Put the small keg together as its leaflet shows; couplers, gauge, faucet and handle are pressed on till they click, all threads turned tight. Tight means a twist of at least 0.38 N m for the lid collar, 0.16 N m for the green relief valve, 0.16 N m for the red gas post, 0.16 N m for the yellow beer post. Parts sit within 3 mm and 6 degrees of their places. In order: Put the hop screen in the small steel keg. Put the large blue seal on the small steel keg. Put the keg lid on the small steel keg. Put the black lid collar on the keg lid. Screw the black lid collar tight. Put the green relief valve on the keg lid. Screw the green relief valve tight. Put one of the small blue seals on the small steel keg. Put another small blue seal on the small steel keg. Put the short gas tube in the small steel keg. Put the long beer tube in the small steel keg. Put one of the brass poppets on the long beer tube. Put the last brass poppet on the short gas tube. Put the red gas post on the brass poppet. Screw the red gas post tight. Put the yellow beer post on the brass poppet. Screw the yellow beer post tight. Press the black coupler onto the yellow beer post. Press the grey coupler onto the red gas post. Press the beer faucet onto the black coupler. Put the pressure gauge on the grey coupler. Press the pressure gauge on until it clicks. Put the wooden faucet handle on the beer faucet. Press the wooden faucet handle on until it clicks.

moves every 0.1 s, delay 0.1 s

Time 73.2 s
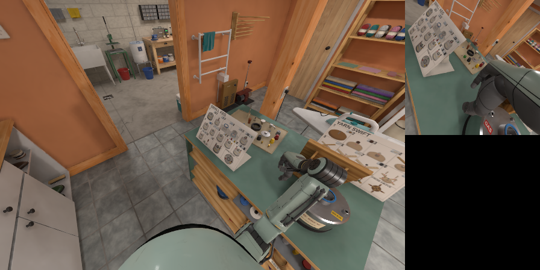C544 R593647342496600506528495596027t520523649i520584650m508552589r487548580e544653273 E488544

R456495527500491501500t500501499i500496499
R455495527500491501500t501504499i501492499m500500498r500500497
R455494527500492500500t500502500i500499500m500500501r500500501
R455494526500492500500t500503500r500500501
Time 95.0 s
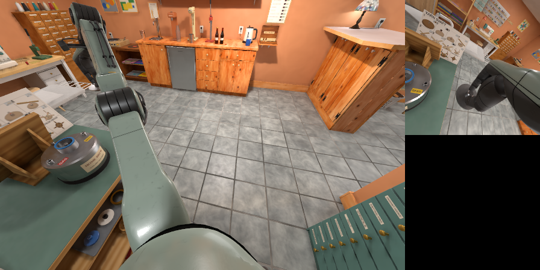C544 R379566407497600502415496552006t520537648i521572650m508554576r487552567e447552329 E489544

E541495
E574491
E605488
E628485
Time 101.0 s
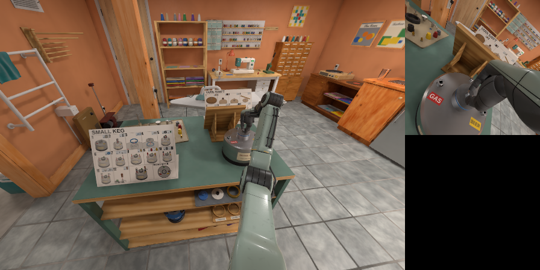C536 R563613422499600504480496598006t519538648i521572650m508554576r487552567e547604324 E557536

hold
R500499500
hold
R500500500
hold
R500499500
hold
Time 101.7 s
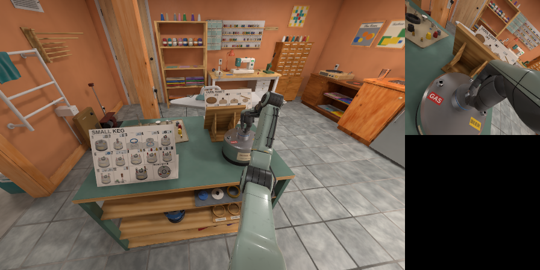C536 R563613422499600504480496598006t519538648i521572650m508554576r487552567e547604324 E557536

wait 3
R500500500t500504499i500497499
Rt500499500i500501500
hold
Rt500499500
Rt500499500i500501500
Rt500498500
Rt500496500i499504500
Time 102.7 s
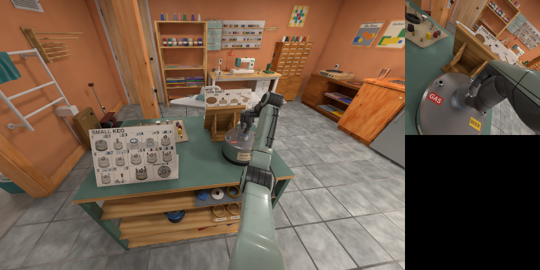C536 R563613422499600504480496598009t519536649i521574650m508554576r487552567e547604324 E557536

Rt500497500i499504500m500499502r500499502
Rt500499500m500501504r500497507
Rm500500506r500497508
R500497499m500499504r500498508
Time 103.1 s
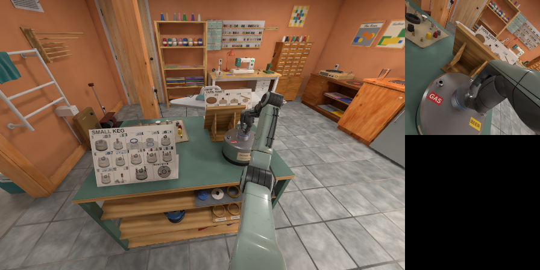C536 R563613422499600504480496598014t519533649i520579650m508554579r487550572e547604324 E557536

R500493499m500498508r500499506
R500488500
R500485500m499500506r500500502
R500487500
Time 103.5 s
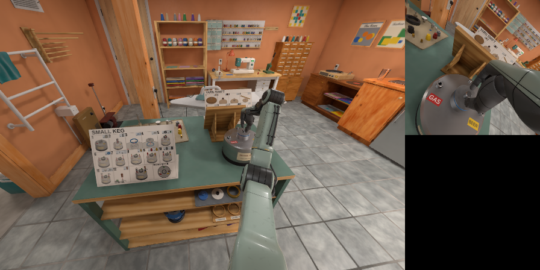C536 R563609422499600504480496598013t519533649i520579650m508552587r487548579e548602325 E557536

hold
hold
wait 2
Ri500501500
Rt500494501i500508501m500500506
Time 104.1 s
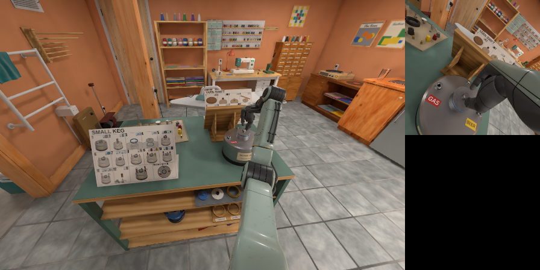C536 R563607422499600504480496598013t519533649i520579650m508552589r487548579e548600326 E557536

Rt500480503i501522503m499506527
Rt500465501i504533501m498533551
Rt500462498i508534498m498560551
Rt501474496i507524496m502565529
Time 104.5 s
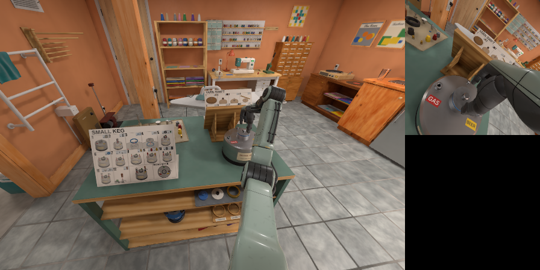C536 R563607422499600504480496598064t519506651i523608653m506571633r487548579e548600326 E557536

Ri506512497m503538506
Rm502517499
Rt500498500
hold
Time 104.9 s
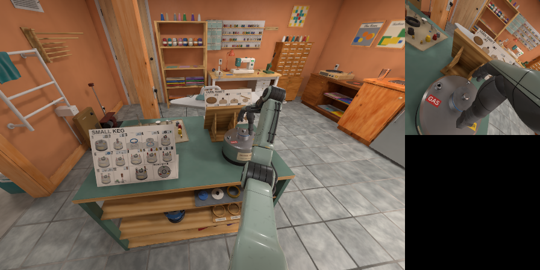C536 R563607422499600504480496598115t520488647i530625649m508624650r487548579e548600326 E557536

R500493500t500509501i500494501m500494500
R500481500t500512501i500492501m500490500
R500473500t500505501i500493501m500495500
R500473499i500495500m500496500
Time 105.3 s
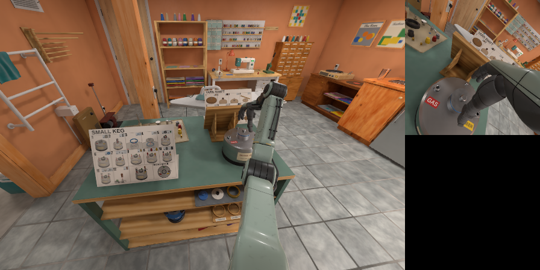C536 R563601422499600504480496598104t520495648i530618650m508618650r487548579e548597326 E557536

R500477499t499500500i500496500m500496500
R500483500t500501499
R500490500t500502499m500498500
R500495500t500501500m500499500
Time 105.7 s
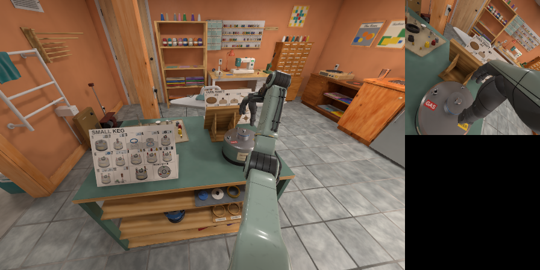C536 R563592422499600504480496598098t520496649i530613650m508614650r487548579e549590328 E557536

Rt500505501i500497500m500497500r500500499
Rt500502500i501500500m501500500r500500501
Ri500501500m500501500r500500501
hold
hold
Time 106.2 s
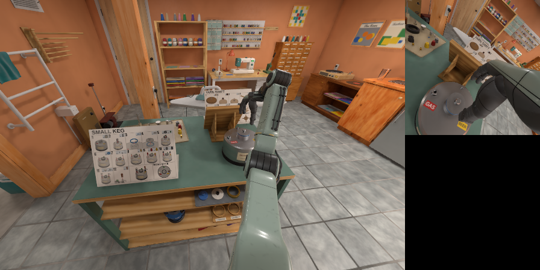C536 R563592422499600504480496598095t520499649i531613650m508613650r487548580e549589328 E557536

B498500498
B495500496
B492500493
B489500490
